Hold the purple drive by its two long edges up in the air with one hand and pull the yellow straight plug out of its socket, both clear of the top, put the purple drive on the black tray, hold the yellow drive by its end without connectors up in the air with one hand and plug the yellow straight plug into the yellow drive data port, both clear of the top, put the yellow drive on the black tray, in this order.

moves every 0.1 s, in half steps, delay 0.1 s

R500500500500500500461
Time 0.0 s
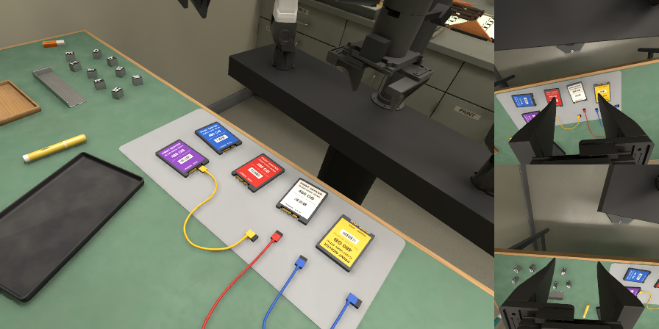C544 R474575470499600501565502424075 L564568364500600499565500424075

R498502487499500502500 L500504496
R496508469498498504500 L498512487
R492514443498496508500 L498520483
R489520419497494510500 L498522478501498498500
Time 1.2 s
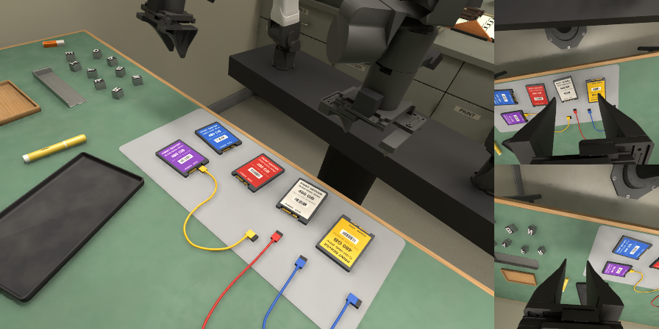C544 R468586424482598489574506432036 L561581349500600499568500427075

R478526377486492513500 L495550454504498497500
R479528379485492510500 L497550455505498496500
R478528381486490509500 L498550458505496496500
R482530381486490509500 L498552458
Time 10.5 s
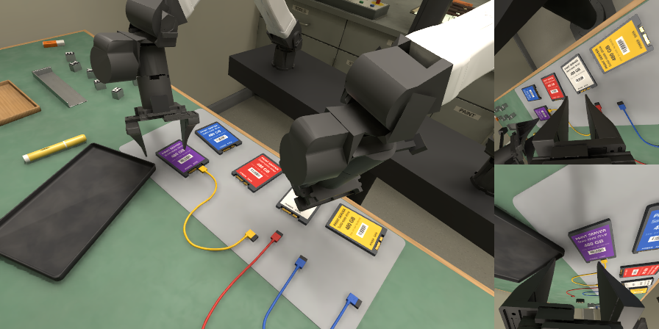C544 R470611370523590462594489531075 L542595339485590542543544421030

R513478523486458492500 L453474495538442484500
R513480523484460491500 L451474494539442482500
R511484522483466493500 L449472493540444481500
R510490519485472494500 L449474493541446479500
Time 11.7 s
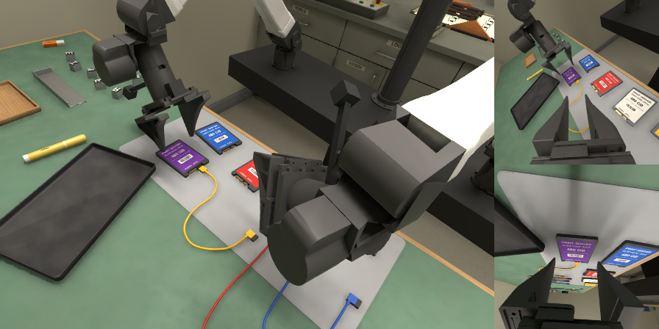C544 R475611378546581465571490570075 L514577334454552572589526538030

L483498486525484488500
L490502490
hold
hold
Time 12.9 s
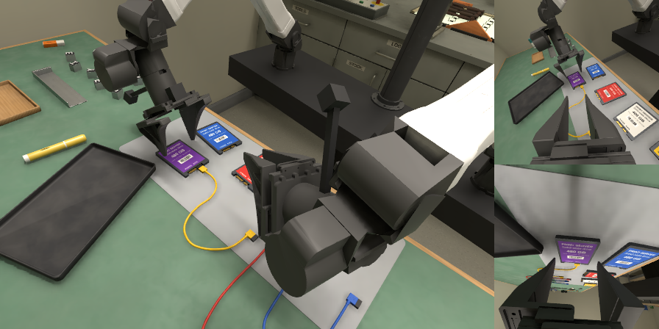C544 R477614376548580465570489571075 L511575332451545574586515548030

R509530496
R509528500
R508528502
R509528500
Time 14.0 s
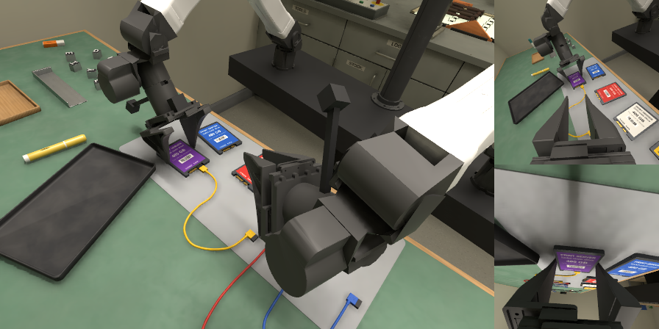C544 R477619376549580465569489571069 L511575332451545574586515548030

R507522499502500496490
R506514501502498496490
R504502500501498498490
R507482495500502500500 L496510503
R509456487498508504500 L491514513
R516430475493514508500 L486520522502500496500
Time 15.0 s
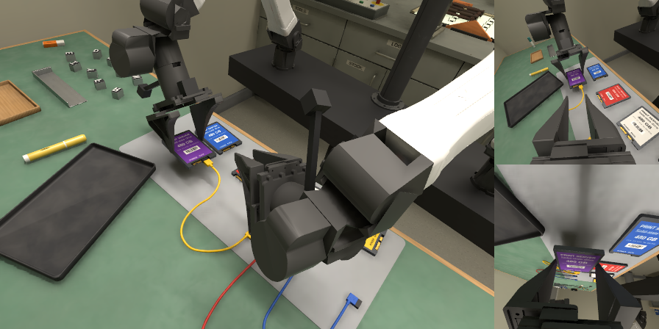C544 R482605370538580454580497560069 L507580337451545575586514548030

R539442466480526503500 L487520525
R528462478486518501500 L491512516498500499500
hold
hold
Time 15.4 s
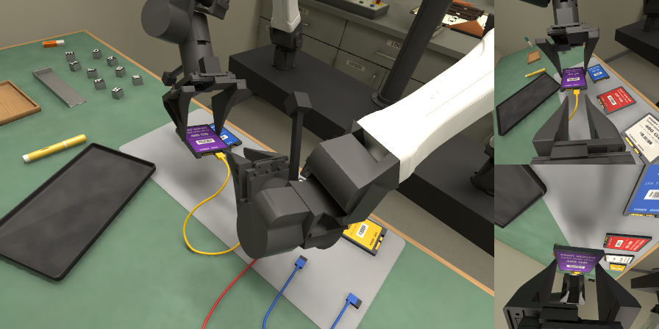C544 R489595363526574438589506544069 L504584342451545575587514548030

hold
hold
hold
hold
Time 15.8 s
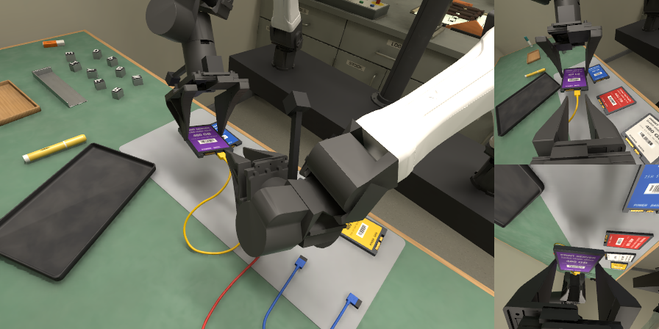C544 R490595362526574437590506544069 L504584343451545575587514548030

hold
hold
hold
hold
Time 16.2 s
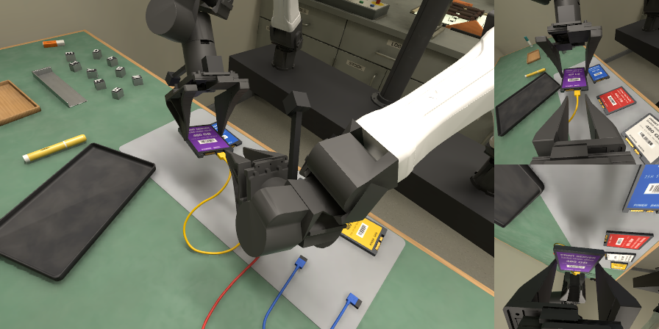C544 R490595362526574437590506544069 L504584343451545575587514548030

hold
hold
L491522513
L482538525501502498500
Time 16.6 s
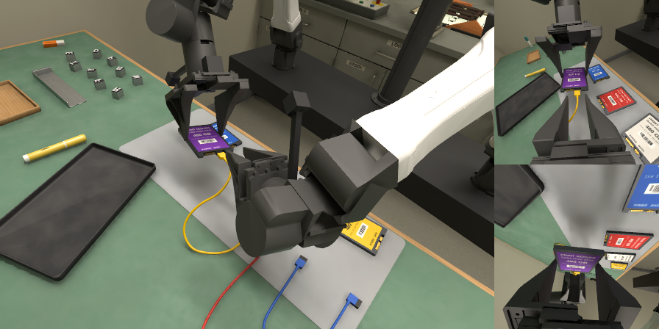C544 R490595362526574437590506544069 L504584343451545575587514548030

L479546530
L482546529504502497500
L485542524
L489538521
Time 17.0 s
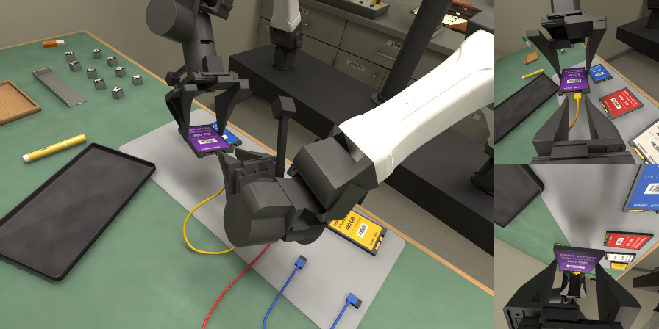C544 R490595362526574437590506544069 L501588347452544575587515547030

L493532517
L497526514
hold
L501520507
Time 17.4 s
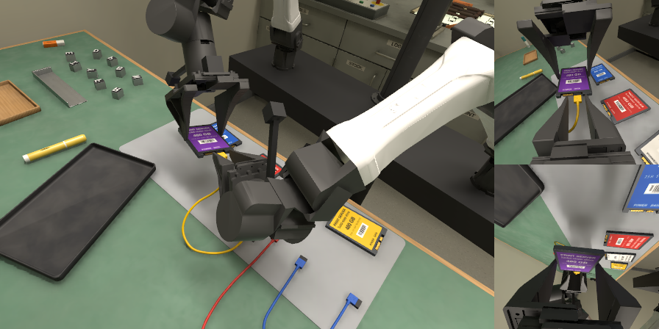C544 R490595362526574437590506544069 L499591349451544576587515547030

hold
hold
hold
hold
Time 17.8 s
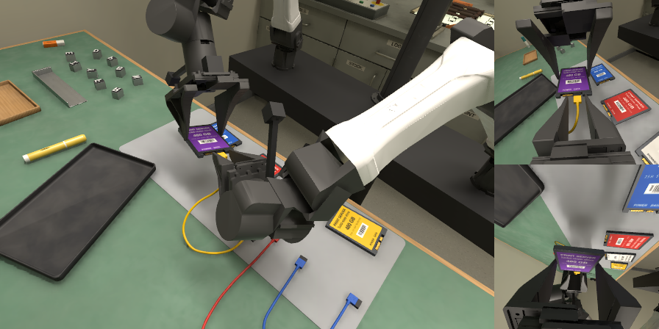C544 R490595362526574437590506544069 L499592350451544576587515547030

hold
hold
hold
hold
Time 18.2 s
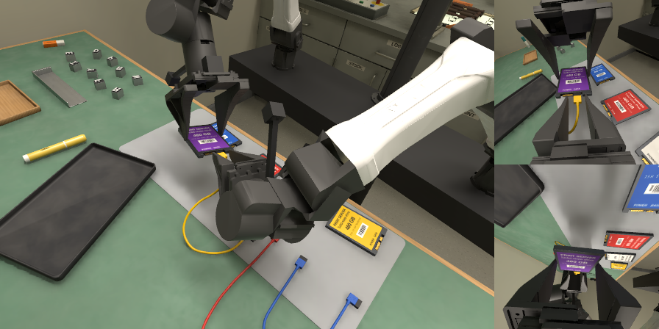C544 R490595362526574437590506544069 L499592350451544576587515547030

hold
L501520507501500498500
L500520509
hold
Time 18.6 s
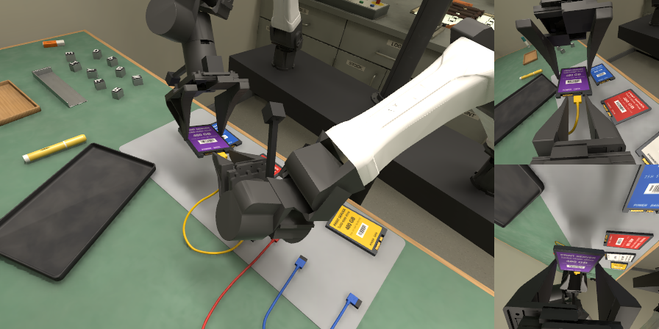C544 R490595362526574437590506544069 L498592350451543576587515547030

hold
hold
hold
hold
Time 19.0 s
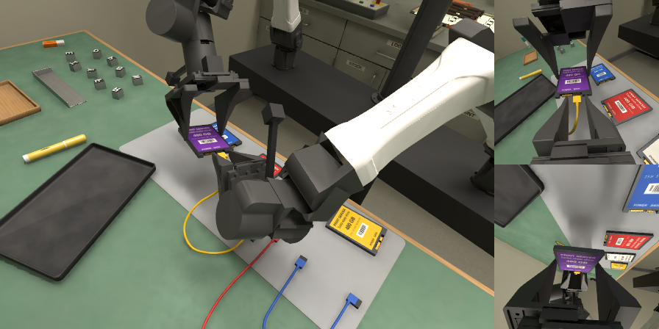C544 R490595362526574437590506544069 L498592350451543576587515547030

hold
hold
L502514505502500496470
hold
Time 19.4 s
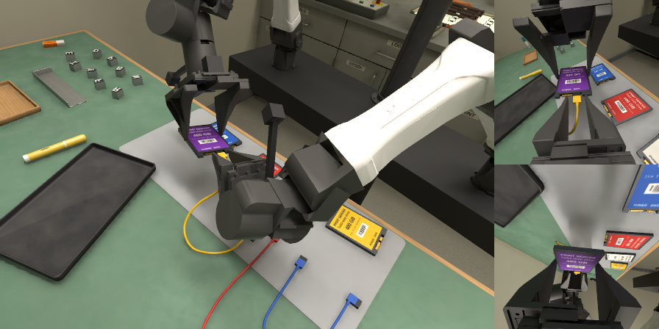C544 R490595362526574437590506544069 L498592350451543576587515547030

hold
hold
L502514505
hold
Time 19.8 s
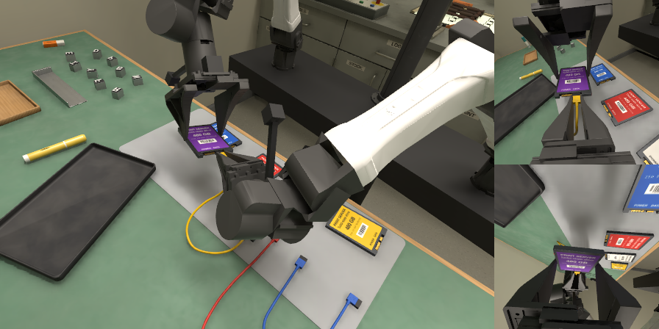C544 R490595362525574437590506543069 L498592350451543576587515548013

hold
hold
hold
hold
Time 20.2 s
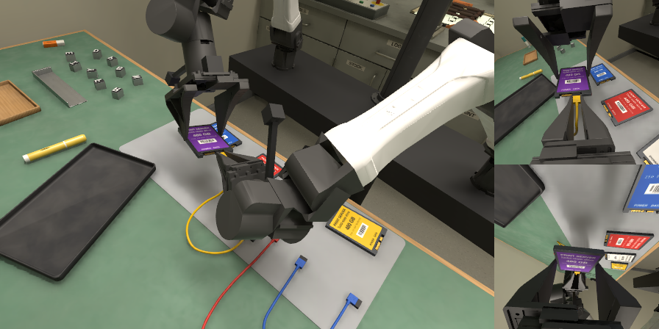C544 R490595362525574437590506543069 L498592350451543576587515548013

hold
R489500517507506504500 L501514489499498497500
R477514538515512506500 L503514474499494497500
R471524557524516506500 L503514465500492496500
R463532578533520506500 L503514452498488495500
R456540594541522508500 L505514439497486496500
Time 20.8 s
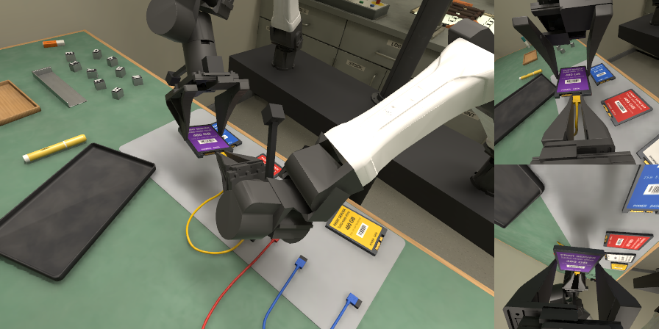C544 R489596363524575438590506542069 L498593349450543575586515548013

R452546610547526509500 L507514429497484496500
R447548619550528509500 L509512421498482495500
R446552625553528511500 L509510416498480495500
R446554630554528509500 L509510412
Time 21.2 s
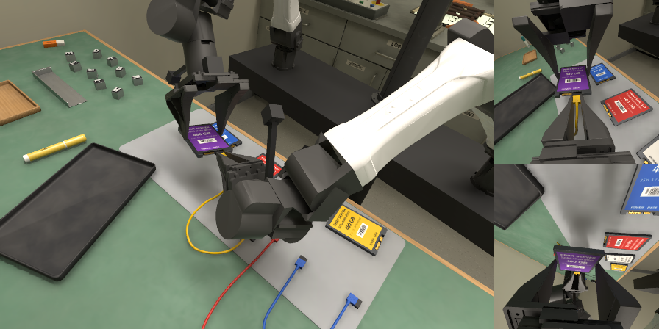C544 R489596365523576440591505541069 L498593349450544575586515548013

R470536593538518505500 L507506436
L503504481498496499500
hold
R503504506 L497504510
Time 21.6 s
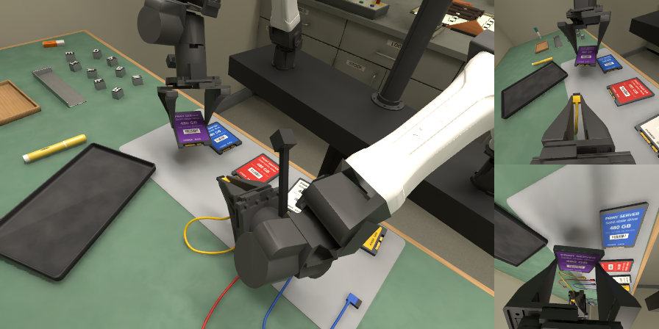C544 R481603381513589456595501530069 L500594336444545570581514556013

hold
hold
hold
R489504499503506499500 L501494489498496499500
